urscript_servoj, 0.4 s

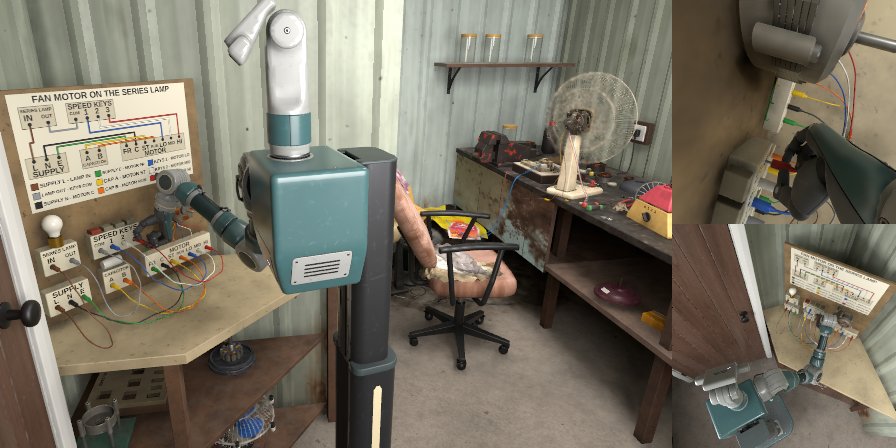R joints -5 37 56 96 40 -100 124, 360 -619 974, 85 9 -52, -48 -29 -83, 0, tips 17 35 105, 19 56 107, 7 44 64, -10 42 57, -22 41 52. Torso joints 770. Base. Camera 248 788 1520, -31 -88 -35, -94 34 0
servoj([-0.0917, 0.6496, 0.9738, 1.6672, 0.7055, -1.7503, 2.1718])
rq_move(254)
set_thumb([0.017, 0.035, 0.105])
set_index([0.019, 0.056, 0.107])
set_middle([0.007, 0.044, 0.064])
set_ring([-0.010, 0.042, 0.057])
set_little([-0.022, 0.041, 0.052])
set_torso([0.770])
set_base([0.000, 0.000, 0.0000])

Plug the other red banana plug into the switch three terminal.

servoj([-0.0747, 0.6822, 0.9513, 1.6183, 0.7121, -1.7296, 2.1710])
rq_move(255)
set_thumb([0.021, 0.057, 0.092])
set_index([0.024, 0.035, 0.092])
set_middle([0.007, 0.045, 0.063])
set_ring([-0.010, 0.043, 0.056])
set_little([-0.022, 0.042, 0.051])
set_torso([0.771])
set_base([0.000, 0.000, 0.0003])
